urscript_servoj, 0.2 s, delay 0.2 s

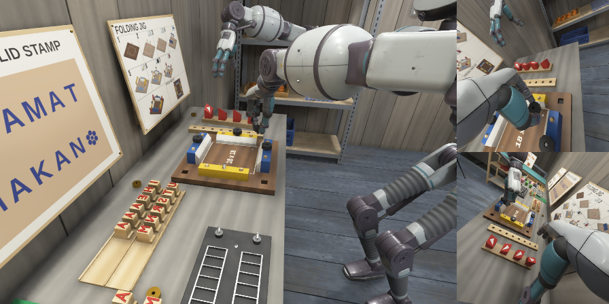R joints 131 74 -81 91 117 -77 -44, 715 -461 210, 0 1 -100, 49 87 1, 119, tips 22 -35 139, 30 150 140, 6 151 141. L joints 143 31 -106 110 101 -42 2, 664 -96 116, 0 0 -100, -28 96 0, 15, tips 21 -32 153, 23 -79 155, 9 -55 80. Torso joints 291. Camera 893 695 479, -14 -86 -50, -99 15 1
servoj([2.2881, 1.2992, -1.4077, 1.5858, 2.0505, -1.3461, -0.7609]) # right
rq_move(0) # right
set_thumb([0.022, -0.035, 0.139]) # right
set_index([0.030, 0.150, 0.140]) # right
set_middle([0.006, 0.151, 0.141]) # right
servoj([2.5029, 0.5466, -1.8581, 1.9136, 1.7691, -0.7274, 0.0269]) # left
rq_move(222) # left
set_thumb([0.021, -0.032, 0.153]) # left
set_index([0.023, -0.079, 0.155]) # left
set_middle([0.009, -0.055, 0.080]) # left
set_torso([0.291])

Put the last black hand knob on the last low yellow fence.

servoj([2.2857, 1.2986, -1.4092, 1.5847, 2.0507, -1.3447, -0.7624]) # right
set_thumb([0.021, -0.035, 0.139]) # right
set_index([0.030, 0.149, 0.139]) # right
servoj([2.4167, 0.6309, -1.7891, 1.7585, 1.9400, -0.8421, -0.3450]) # left
rq_move(255) # left
set_thumb([0.022, -0.041, 0.151]) # left
set_index([0.024, -0.070, 0.153]) # left
set_torso([0.292])
